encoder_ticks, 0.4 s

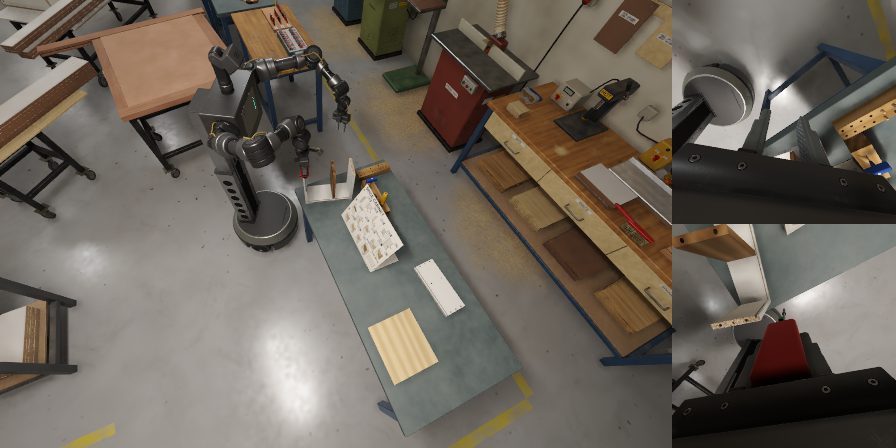R joints 128 35 -116 121 -72 25 -24, 453 -250 433, -1 0 -100, 28 -96 0, 42. L joints 97 31 -125 78 -54 18 26, 601 292 216, 0 -15 -99, 91 -41 6, 35. Torso joints 869. Base. Camera 671 -1170 1575, -2 48 -88, 99 10 4
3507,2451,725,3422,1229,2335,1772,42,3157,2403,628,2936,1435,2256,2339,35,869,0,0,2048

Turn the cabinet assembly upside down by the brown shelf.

3509,2451,726,3423,1229,2337,1772,32,3097,2427,647,2957,1599,2271,2100,35,869,0,0,2048
